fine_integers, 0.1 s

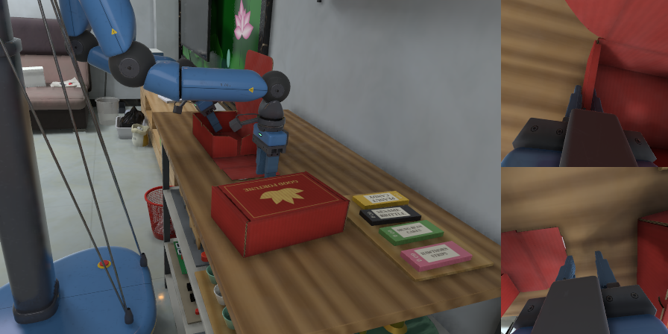R 504 -302 30, 0 1 -100, 5 -100 -1, 40. L 490 118 24, 51 2 -86, 5 -100 0, 14. Base. Camera 129 -1119 431, 35 85 -39, 94 -35 7
50419,-30229,3042,-31294,-759,-62,4008,48995,11825,2398,-30159,-718,-8337,1403,0,0,0

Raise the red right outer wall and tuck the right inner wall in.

50394,-30071,2482,-31297,-693,-46,4008,49220,11971,1625,-30055,-696,-8660,1041,1,2,0
